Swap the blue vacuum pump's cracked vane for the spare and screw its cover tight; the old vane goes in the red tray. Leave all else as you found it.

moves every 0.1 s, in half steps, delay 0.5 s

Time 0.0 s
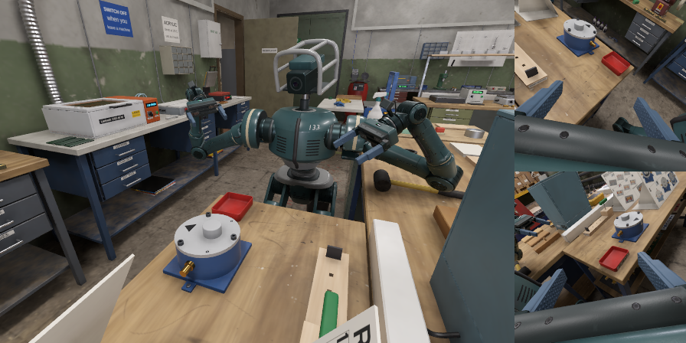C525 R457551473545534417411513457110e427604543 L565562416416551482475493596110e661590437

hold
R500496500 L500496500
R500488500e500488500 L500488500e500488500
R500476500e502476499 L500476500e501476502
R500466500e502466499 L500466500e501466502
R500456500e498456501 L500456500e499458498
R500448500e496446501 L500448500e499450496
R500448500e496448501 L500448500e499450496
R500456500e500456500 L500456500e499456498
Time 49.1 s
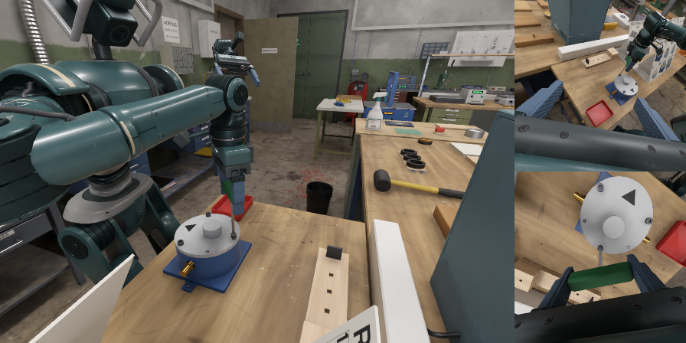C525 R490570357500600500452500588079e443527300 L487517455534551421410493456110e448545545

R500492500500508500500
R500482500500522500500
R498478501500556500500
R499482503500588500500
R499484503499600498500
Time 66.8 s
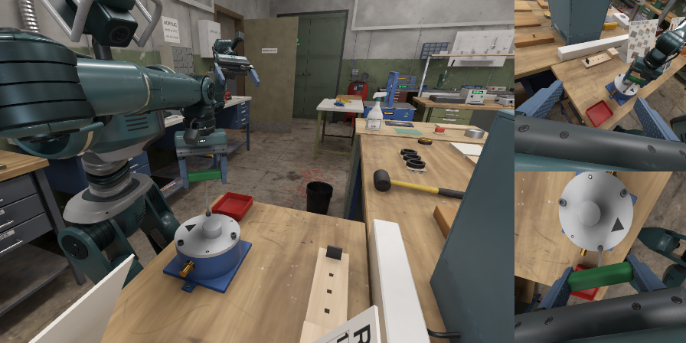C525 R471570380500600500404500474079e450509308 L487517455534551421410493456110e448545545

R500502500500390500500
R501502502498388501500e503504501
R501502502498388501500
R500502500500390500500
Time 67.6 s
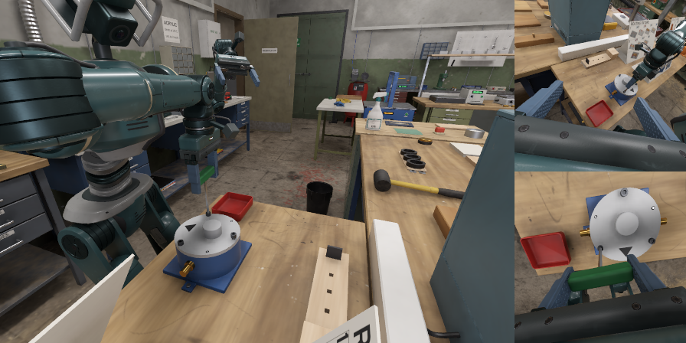C525 R471570380500600500484500401079e450512308 L487517455534551421410493456110e448545545

R500502500500390500500
R500502500500390500500
R500502500500388500500
R500502500500390500500e500504500
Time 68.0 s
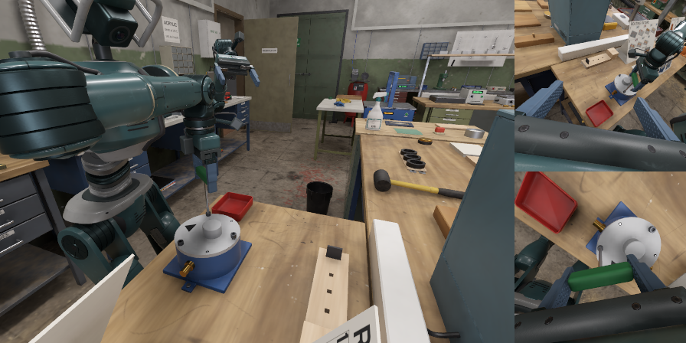C525 R471570380500600500561500421079e451514308 L487517455534551421410493456110e448545545

R500502500500390500500
R500502500500388500500
R500502500500390500500
R500502500500390500500
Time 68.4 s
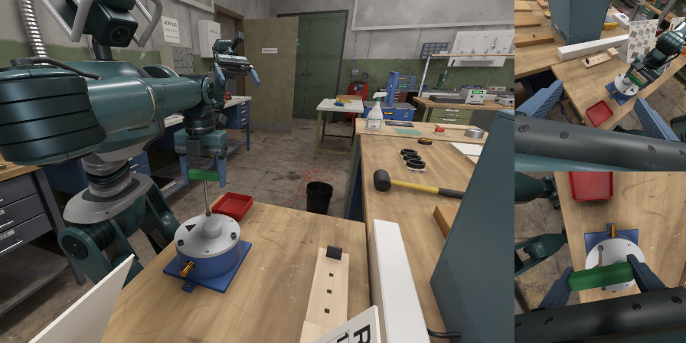C525 R471570380500600500600500491079e451516308 L487517455534551421410493456110e448545545

R500502500500390500500
R500502500500390500500e499506498
R502502499500390500500
R502502499498390501500
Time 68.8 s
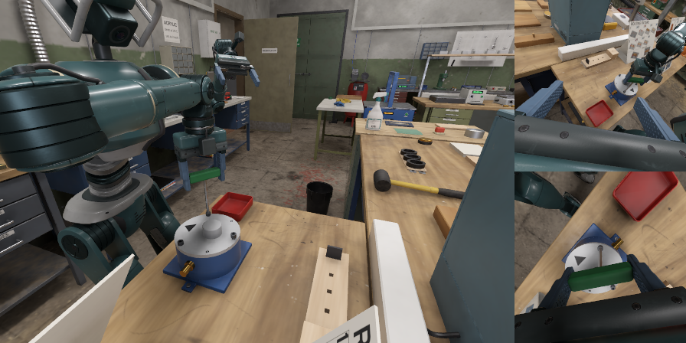C525 R471570380500600500574500567079e451517307 L487517455534551421410493456110e448545545

R502502499498390501500
R500502500500398500500e498506496
R500502500500436500500
hold
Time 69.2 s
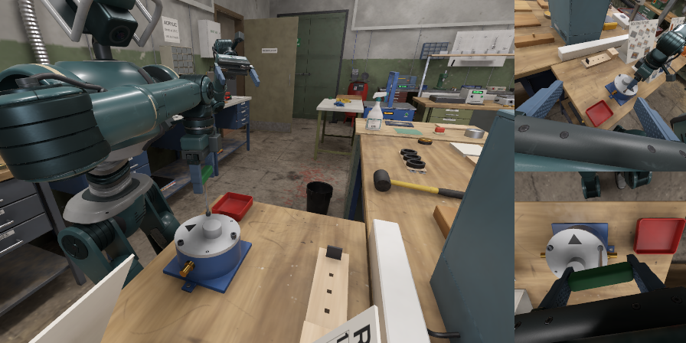C525 R471570380500600500502500600079e451519307 L487517455534551421410493456110e448545545

R500502500500496500500
hold
hold
R500494500500518500500
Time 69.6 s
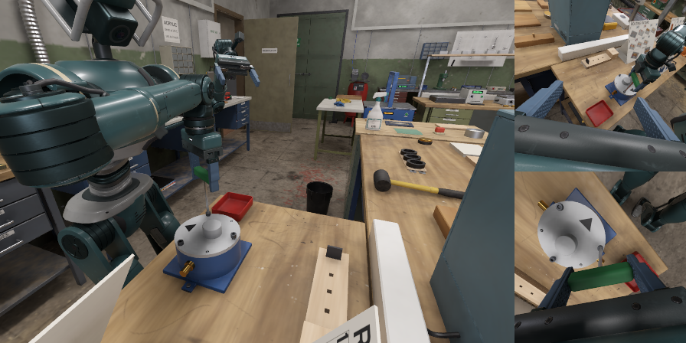C525 R471570380500600500430500571079e452521307 L487517455534551421410493456110e448545545

R500488500500540500500
R500488500500570500500
R500494500500596500500e498484501
R500498500502606499500
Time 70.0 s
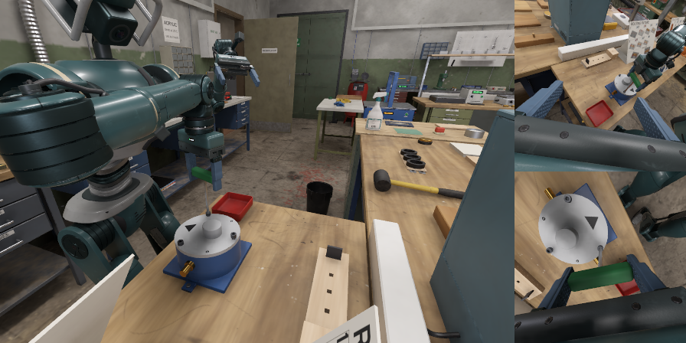C525 R471570380500600500422500563079e452521307 L487517455534551421410493456110e448545545

R501498502502604499500
R500498500500602500500
R500500500500602500500
R500500500500602500500e498486501
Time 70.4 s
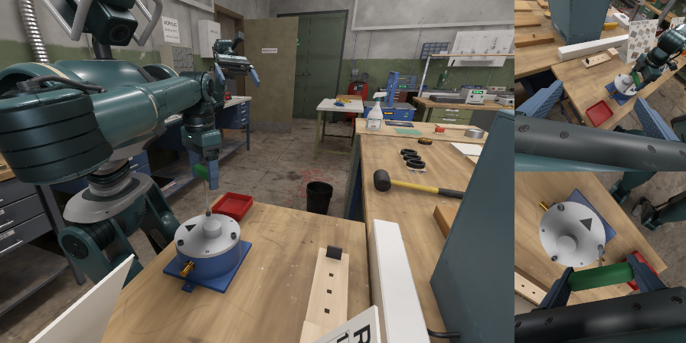C525 R471569380500600500444500583079e452520307 L487517455534551421410493456110e448545545

R500500500502602499500
R501500502501602497500
R500500500499604498500
R500500500500602500500e499486503
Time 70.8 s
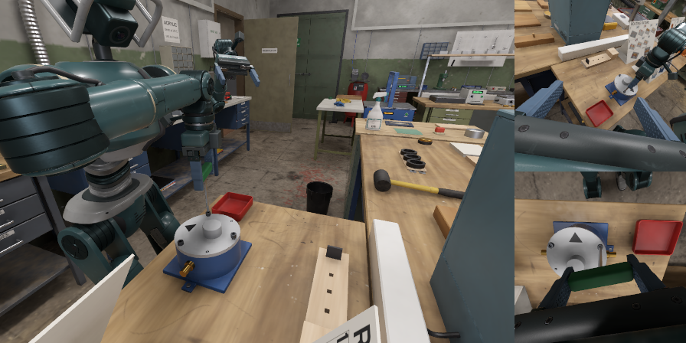C525 R471568380500600500518500598079e451518307 L487517455534551421410493456110e448545545

R500500500502602499500
R501498502502602499500
R500498500500604500500
R502500499500604500500
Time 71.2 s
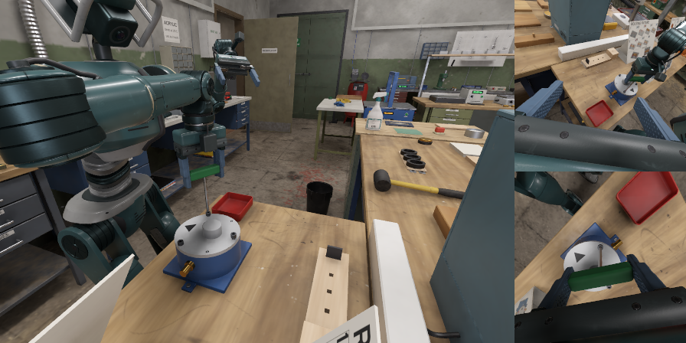C525 R471568380500600500581500558079e451516307 L487517455534551421410493456110e448545545

R502500499500602500500e498486501
R500500500500602500500
R500500500500602500500
R500500500499602498500
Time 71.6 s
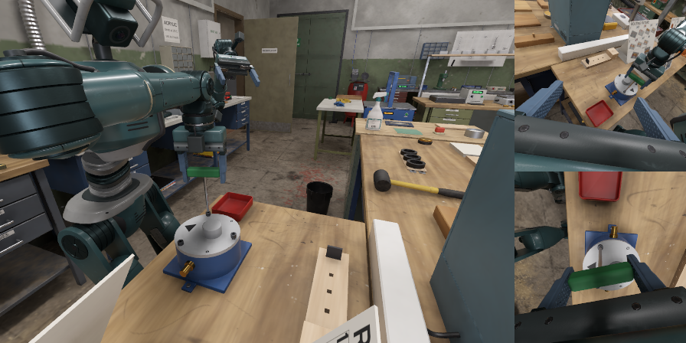C525 R471568380500600501599500485079e450513307 L487517455534551421410493456110e448545545

R500500500499604498500e498488501
R500500500500602500500
R500498500502602499500e494482501
R500498500500602500500
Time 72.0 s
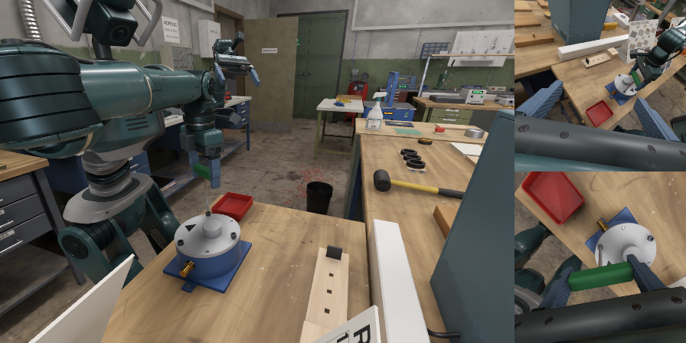C525 R471568380500600500560500420079e450511308 L487517455534551421410493456110e448545545

R499500498500602500500
R499500498500604500500
R499502498499600498500
R500508500499576498500
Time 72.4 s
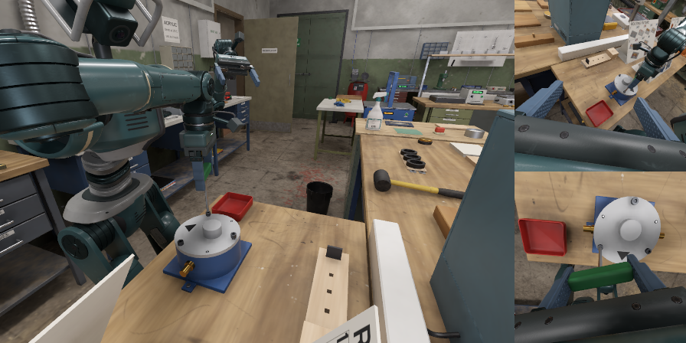C525 R471568380500600500488500401079e450509308 L487517455534551421410493456110e448545545

R501514502500548500500
R500512500501524502500
R500506500500508500500
hold
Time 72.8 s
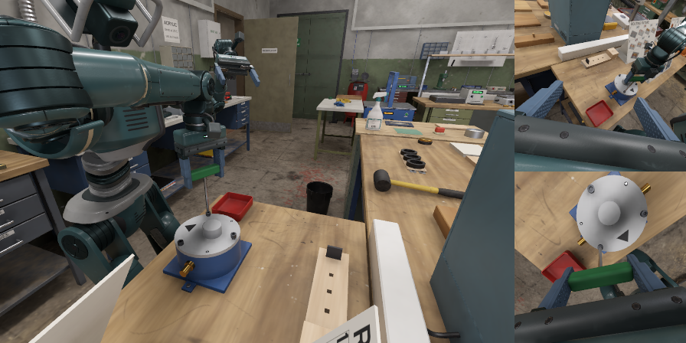C525 R471568380500600500422500437079e449507308 L487517455534551421410493456110e448545545

hold
R500502500500454500500e499500498
R500502500500408500500
R500502500500390500500
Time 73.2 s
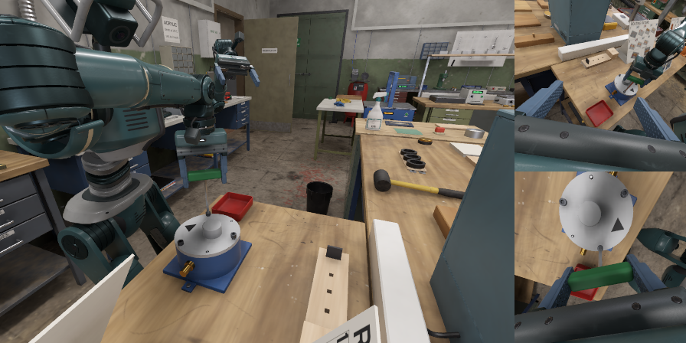C525 R471570380500600500404500473080e449506308 L487517455534551421410493456110e448545545

R500502500501390502500
R500502500501390502500e502510499
R500502500500388500500
R500502500500388500500
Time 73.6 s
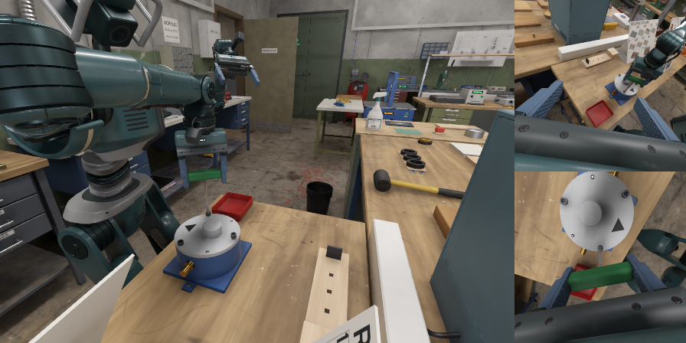C525 R471570380500600500407500462079e449506309 L487517455534551421410493456110e448545545

R500502500500390500500
R500502500498390501500e503508501
R500502500498388501500
R500502500500390500500
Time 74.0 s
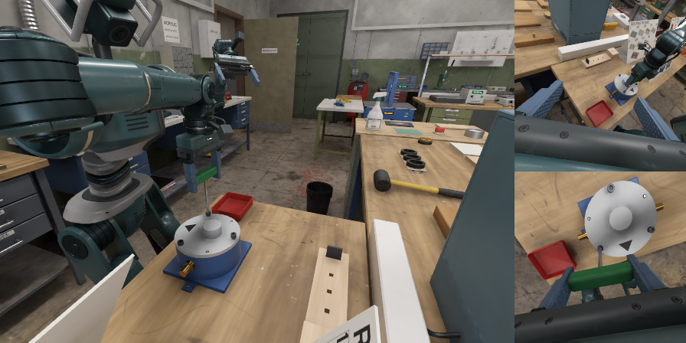C525 R471570380500600500463500407079e450509308 L487517455534551421410492456110e448545545

R500502500501390502500
R500502500500390500500e500504500
R500502500500390500500
R500502500498390501500
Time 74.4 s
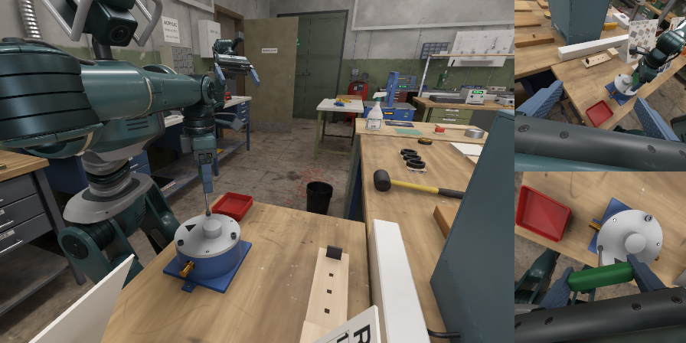C525 R471570380500600500543500410079e450511308 L487517455534551421410493456110e448545545

R500502500498390501500
R500502500500388500500
R500502500501388502500e499506498
R500502500501390502500
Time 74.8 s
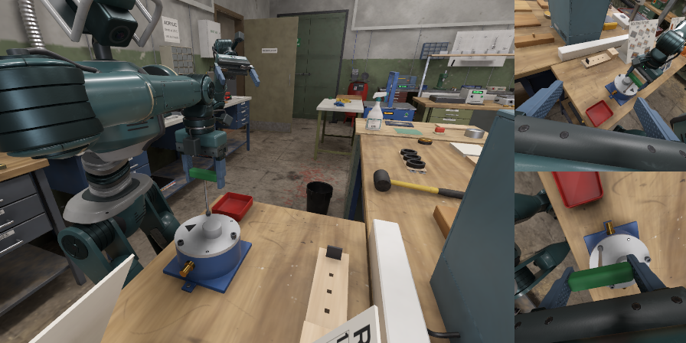C525 R471570380500600500595500470079e451513308 L487517455534551421410493456110e448545545

R500502500500390500500
R500502500500390500500
R500502500500390500500e499504498
R502502499500390500500
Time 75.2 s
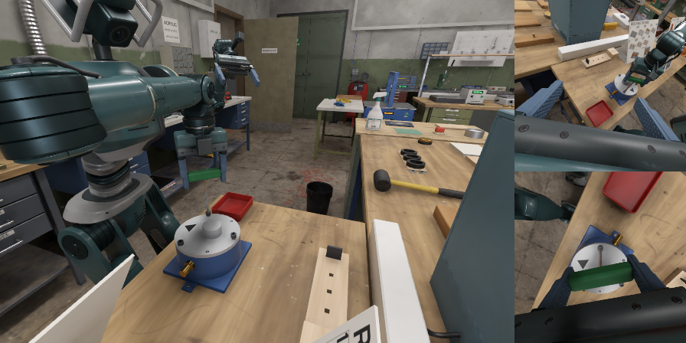C525 R471570380500600500587500550079e451515308 L487517455534551421410493456110e448545545

R502502499500390500500
R502502499500390500500
R502502499500398500500
R500502500500436500500
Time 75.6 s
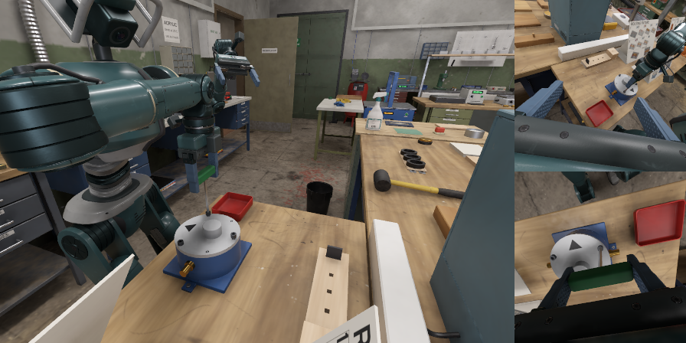C525 R471570380500600500523500597079e451517307 L487517455534551421410493456110e448545545

R500502500500476500500
hold
hold
R500496500500516500500e500492500
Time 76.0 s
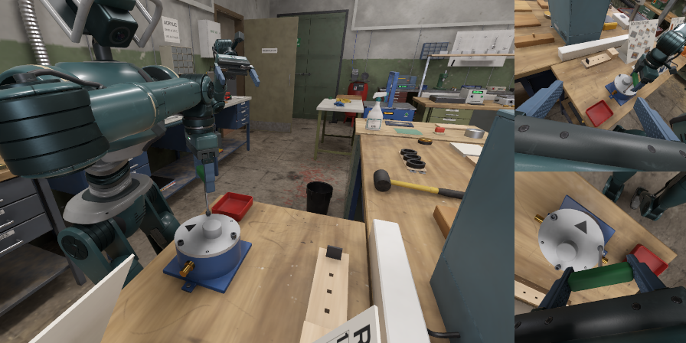C525 R471570380500600500444500583079e451519307 L487517455534551421410493456110e448545545

R500488500500538500500
R500488500500570500500
R500494500500596500500e498486501
R500498500500604500500
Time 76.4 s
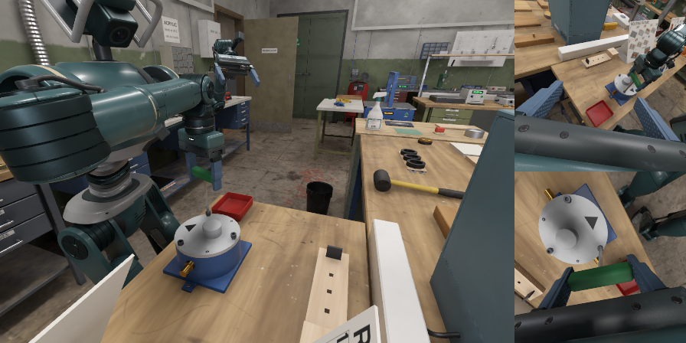C525 R471570380500600500423500564079e451520307 L487517455534551421410493456110e448545545

R501498502502604499500
R501498502501602497500
R500500500499602498500e498486501
R500500500500602500500
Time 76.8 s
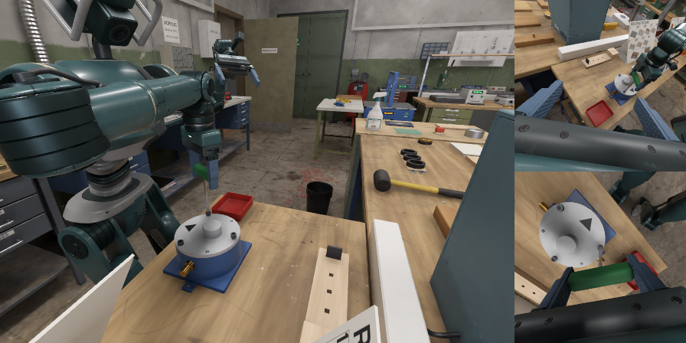C525 R471568380500600500444500583079e451518307 L487517455534551421410493456110e448545545

R500498500502602499500
R500500500502602499500
R500500500500602500500e498486501
R501500502500604500500
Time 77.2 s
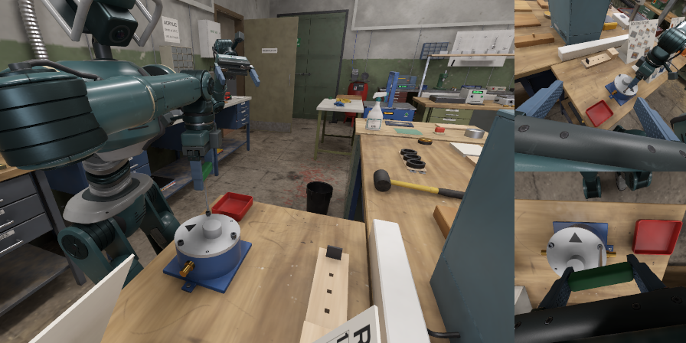C525 R471568380500600500519500598079e451516307 L487517455534551421410493456110e448545545

R501500502500604500500
R500500500502602499500
R502498499499602498500e498486501
R500498500499602498500
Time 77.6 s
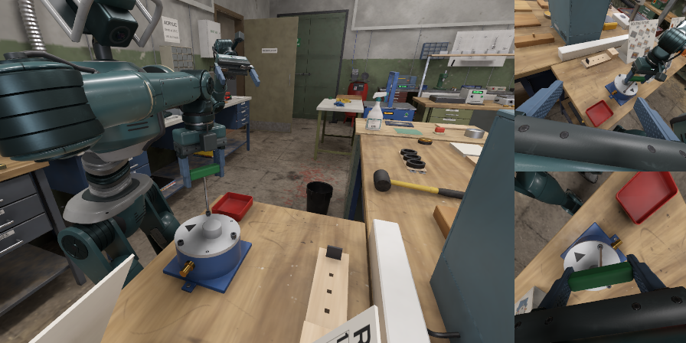C525 R471568380500600500581500558079e451514307 L487517455534551421410493456110e448545545

R500500500500602500500
R500500500502602499500
R502500499500602500500e496482502
R500500500500602500500
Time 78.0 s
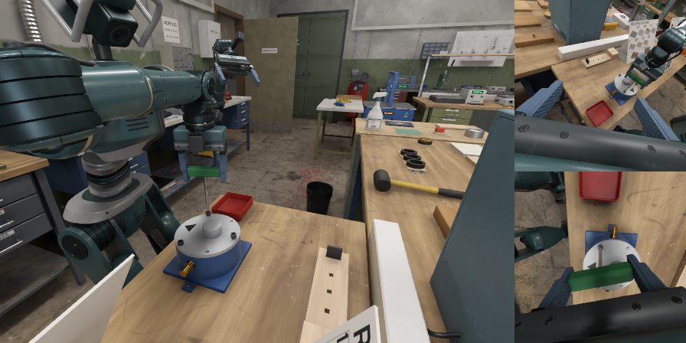C525 R471568380500600500599500485079e450512308 L487517455534551421410493456110e448545545

R500500500499602498500
R499500498499604498500
R499500498500602500500
R500498500502602499500e496486502
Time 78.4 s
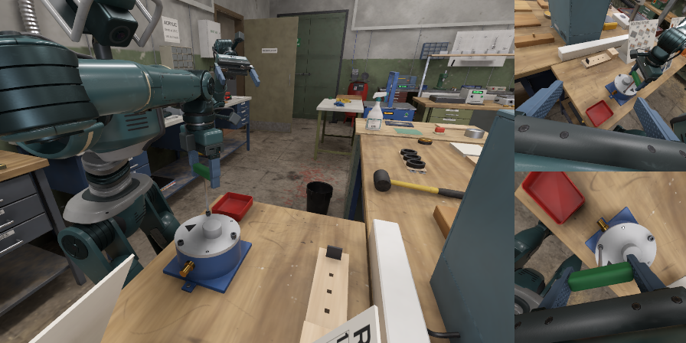C525 R471568380500600500553500415079e450508308 L487517455534551421410493456110e448545545

R500498500500602500500
R500500500500602500500
R500502500500598500500e496486502
R500508500500578500500
